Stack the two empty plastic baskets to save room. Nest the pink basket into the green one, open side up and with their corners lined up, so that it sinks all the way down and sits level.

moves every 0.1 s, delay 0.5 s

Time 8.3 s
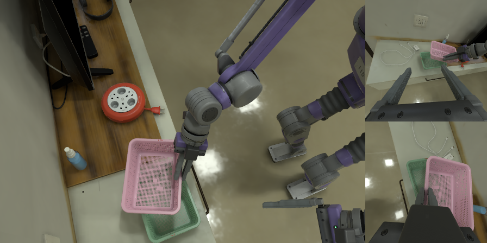C563 R503712306480586453403476497009e578591373 L550673269420559509486467593080e635557299

R504506496500491500500
R502504498
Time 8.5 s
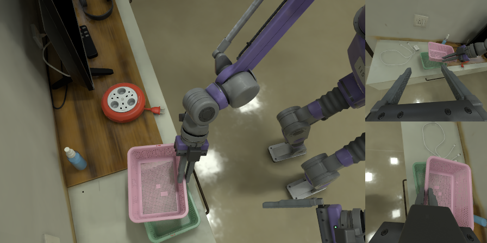C563 R505712304487586450404476483009e577592373 L550673269420559509486467593080e635557299

hold
R500500500
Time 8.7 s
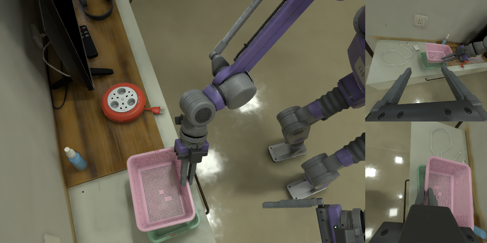C563 R507713303493586449407476473009e576594372 L550673269420559509486467593080e635557299

hold
R500501500
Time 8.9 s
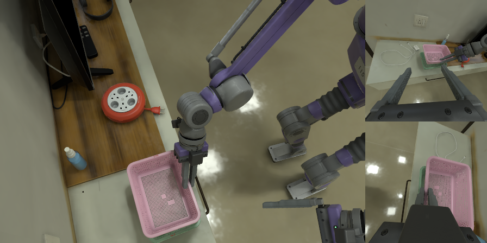C563 R508715302496586449409476466009e576596372 L550673269420559509486467593080e635557299

R500508501
R500514501
